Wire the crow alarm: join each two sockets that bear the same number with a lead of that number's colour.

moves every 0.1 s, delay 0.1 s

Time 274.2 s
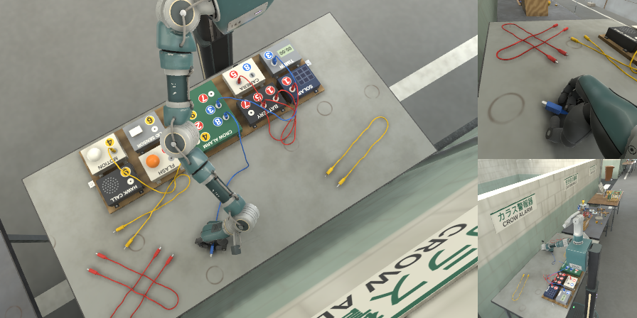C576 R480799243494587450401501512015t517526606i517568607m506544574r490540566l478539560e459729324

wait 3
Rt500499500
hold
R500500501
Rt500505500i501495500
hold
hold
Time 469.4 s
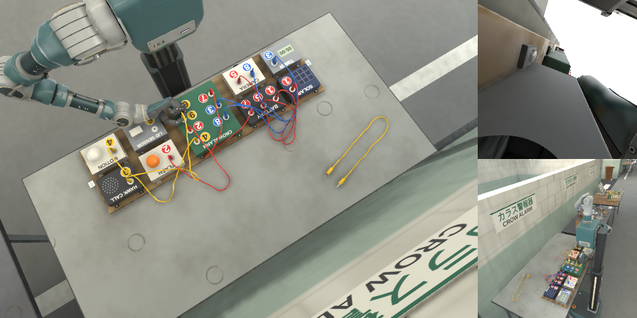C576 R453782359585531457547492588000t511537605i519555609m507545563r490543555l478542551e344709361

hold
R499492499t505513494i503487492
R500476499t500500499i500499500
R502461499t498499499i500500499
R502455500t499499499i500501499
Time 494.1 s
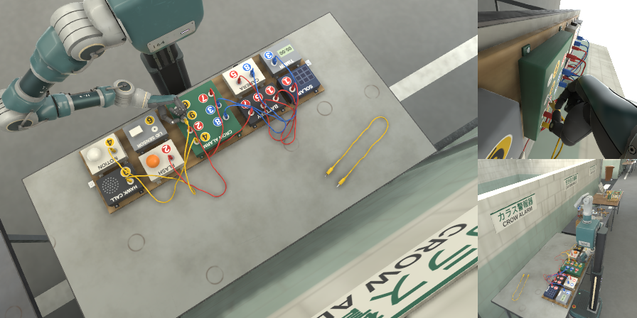C576 R451779356558546432576501565000t517537607i519553608m506543574r490540566l478539559e349707336

Rt500504500
Rt500505500
Rt500500499i500498499
Rt500502498i500496498m500500498r500500499l500500499
Rm500500497r500500497l501501498
Rm500500497l501500497
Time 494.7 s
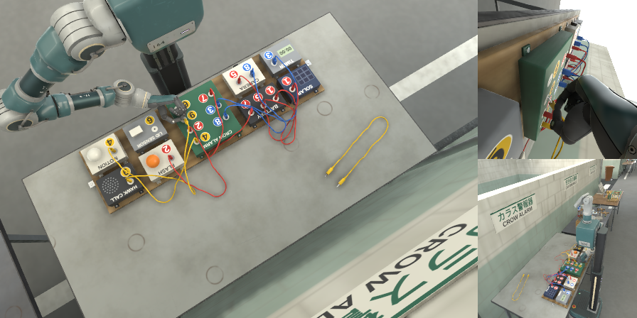C576 R451779356558546432576501565000t517539607i519551608m506543574r490540566l478539559e349707336

Rm500500497r500500497l501500497
R501500501501500501500i501498499l500500498
R503498500505502504500t501499499i500502499m500500499l500501500
R505495500511503508500t501494500i499509500m500500502r500500502l500500502
R506494501514504509500t500489501i498514500m500500504l500499504
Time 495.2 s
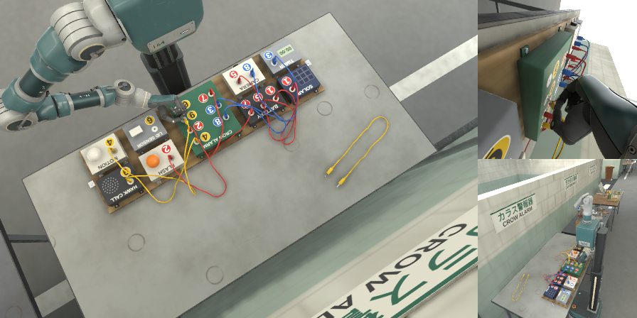C576 R451779356556549433577501564000t517539606i520551608m507543570r490540562l479540556e348707336

R506494501514504509500t500490502m500500502l500499503
R505494501514504509500i499507500m500500502r500500502
R506494500514504510500t500498499
R506496499514504510500
R505499498513504509500
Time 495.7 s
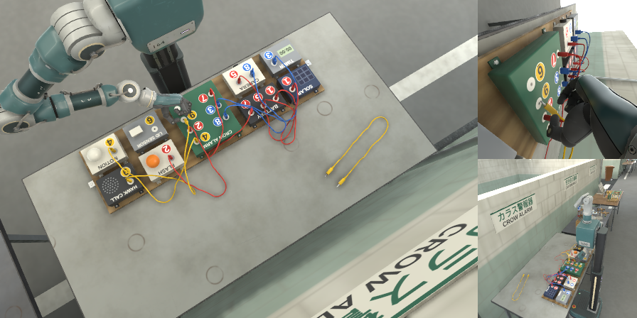C576 R453777356541573445581499559011t518528607i518565608m507543573r490540565l479539559e349705333

R504501497513504508500
R505501497513504509500
R505500497513504509500
R505500497513504509500
R504501497513505509500
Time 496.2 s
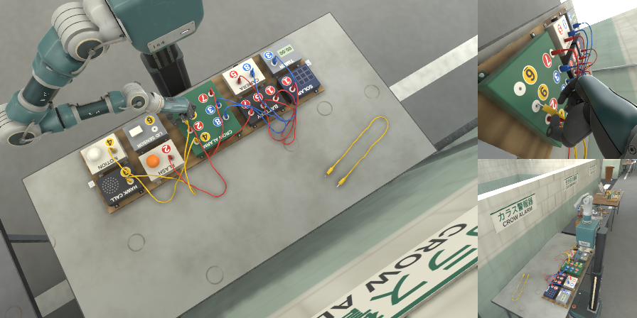C576 R455777355524589462585499553011t518529606i518565608m507543574r490540566l479539559e354706325

R504500497512504508500
R503500499508502505500
hold
hold
hold
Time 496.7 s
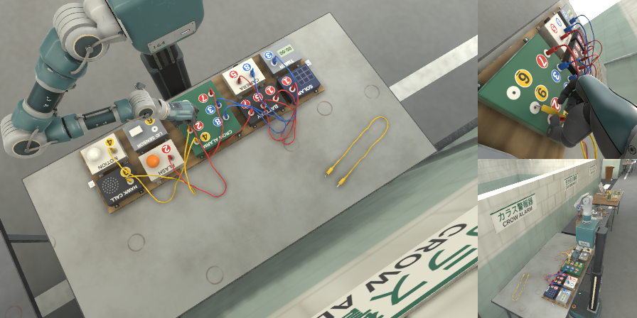C576 R456778355513597477587500549011t518529606i518565608m507543574r490540566l479539559e359707319

hold
hold
R500500501
R500500502
hold
hold
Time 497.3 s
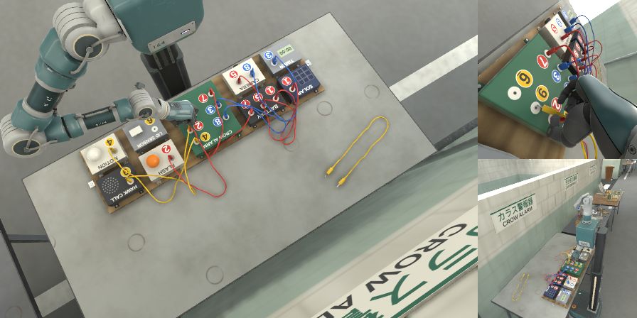C576 R455778355513596477587500549011t518529606i518565608m507543574r490540566l479539559e359706319

hold
R501502500501502500500
R501504499501503500500
R501506499501504501500
R501506500500504501500
R501505500500503500500
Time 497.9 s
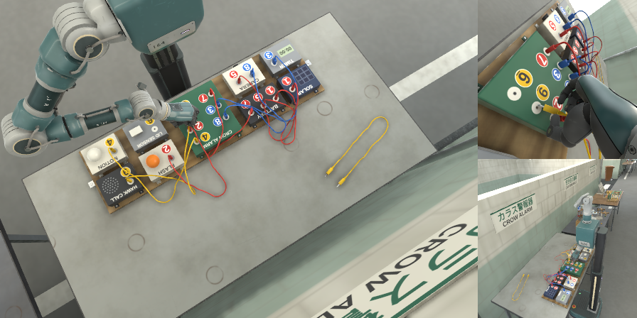C576 R456780354511597478590500544011t518529606i518565608m507543574r490540566l479539559e359707319

R501505500501503500500
hold
hold
hold
Rt500505500i501495500
hold
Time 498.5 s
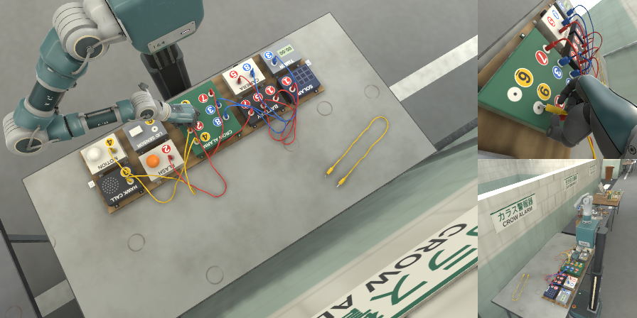C576 R456781354510597478591500542011t518529606i518565608m507543574r490540566l479539559e359708321

Ri500495500
Ri500495500
Rt500501500i500495500
Rt500501500i501495500
Rt500499500i500499500
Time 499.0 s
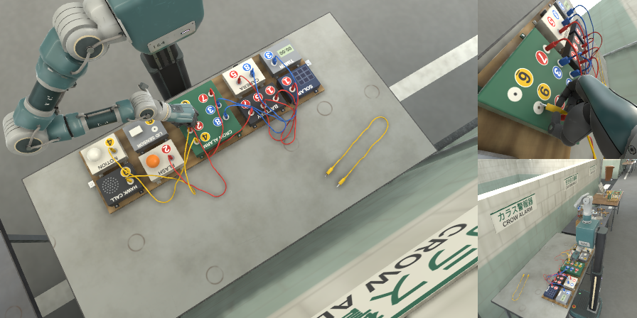C576 R456781354510597478591500542002t518533606i518558608m507543574r490540566l479539559e359708321

Rt500506497i501494496m500500499r500500499l500500499
Rt501512493i502489492m500500497r500500497l501500497
Rt502517491i503485490
Rt502516491m500500497r500500497
Rt502513493i503487492m500500497r500500497l501501497
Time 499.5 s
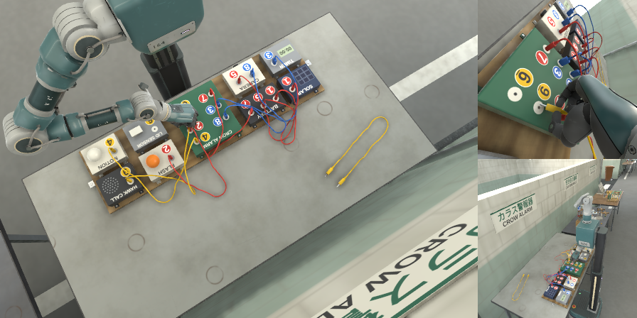C576 R456781354510597478591500542000t518535606i519556607m507543571r490540563l479539557e359708321

R501498501t501509496i501491495m500500497
R501495501t501508496m500500497r500500497
R500494502496499498500m500500497r500500497l500500498
R498495503490496494500m500500497l500500498e492495507
R497497506486494491500
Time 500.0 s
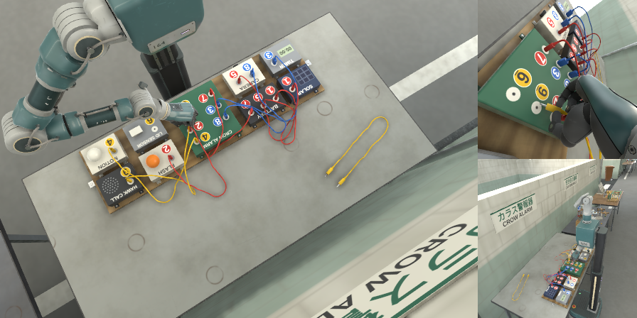C576 R456779354513596475590499543000t518535606i519556608m507543566r491540559l479540553e358708321

R497497506485493491500m500501497r499501498l500501499
R497498506485494491500
R498498505484494490500
R498498506484493490500m500501499r500502499l500501499
R498498505484493490500
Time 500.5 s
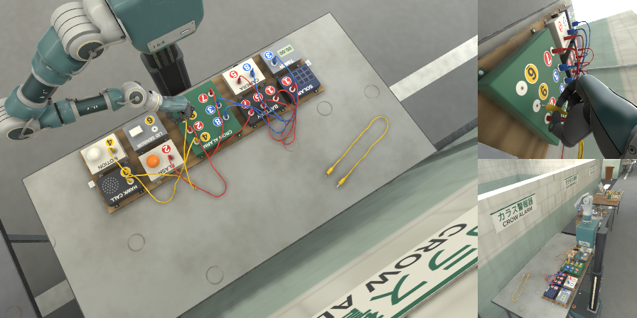C576 R455777356533581452585497553000t518535606i519556608m507544563r490541557l479541552e352707329

R498498505485494490500
R497498505485494491500
R498498505484493491500
R498498504484493490500
R499498504488495492500
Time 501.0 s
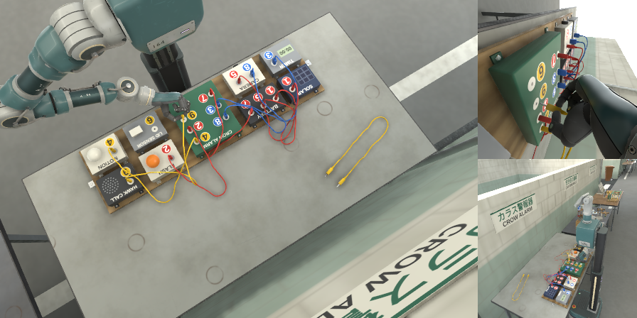C576 R453776357552558437577499563001t518535606i519556608m507545563r490542556l478542551e347706338

R500498503494498496500
hold
hold
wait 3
R502500499
hold
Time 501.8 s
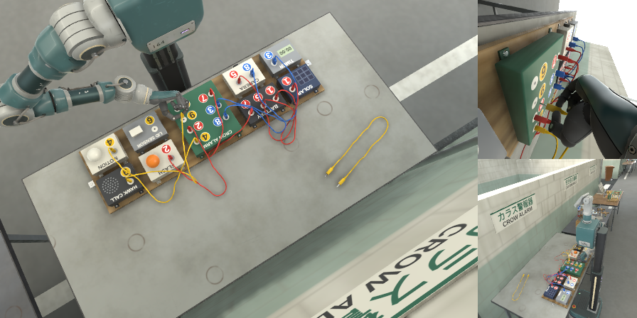C576 R453775358557550435575500566001t518535606i519556608m507545563r490542556l478542551e347706339

hold
hold
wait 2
R501503501495500497500
R501505501491499494500
R501504502493499495500t501507496i502492496r499501499
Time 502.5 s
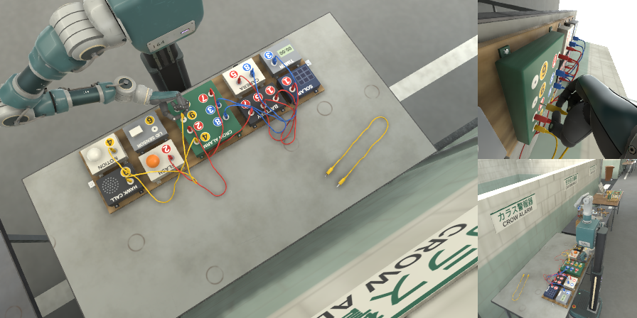C576 R453775358558547433576501566001t518535606i519556608m507545563r490542556l478542551e347707340

hold
hold
hold
hold
R501501500501500500500
